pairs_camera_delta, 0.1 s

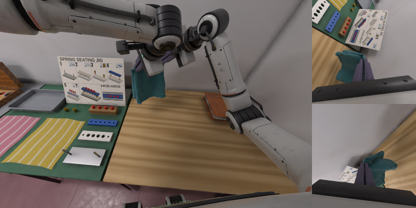R 28 -207 506, -47 1 88, 36 91 18, 3. L -79 -158 452, -39 -2 92, -37 -91 -18, 5. Base. Head -7 46. Camera 1283, 0 -70 -72

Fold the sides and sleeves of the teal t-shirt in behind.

R: position x=+2 y=+0 z=+0 rotation rx=+0.1 ry=-0.1 rz=+0.1 grip=+1 | L: position x=+1 y=+0 z=+0 rotation rx=+0.0 ry=-0.1 rz=+0.2 grip=-1 | base forward=+0 left=+0 turn_left=-3.4
